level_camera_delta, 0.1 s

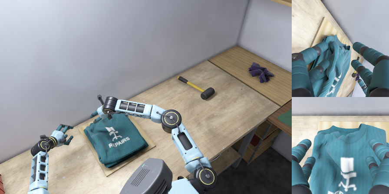R -298 964 834, -41 81 42, 79 8 61, 98, tips 19 -57 131, 19 57 131, -19 57 131, -19 -57 131. L -487 1005 748, 24 53 82, 13 -85 51, 41, tips 18 28 131, 19 -29 131, -19 -29 131, -19 29 131. Base. Camera 2049, -3 71 71, 100 5 0

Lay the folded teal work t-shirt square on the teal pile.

R508501506499500501499i500500500m500500500r500500500 L508499505499500501500t500501500i500500500m500500500r500500500 B500458500
